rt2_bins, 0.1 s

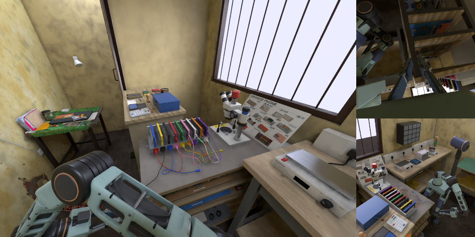R 340 277 744, 19 -82 -54, 97 23 -1, 21. Base. Camera 7 106 1391, 83 -27 -48, -31 -95 0

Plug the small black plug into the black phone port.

0 128 124 125 124 126 140 216 128 128 128
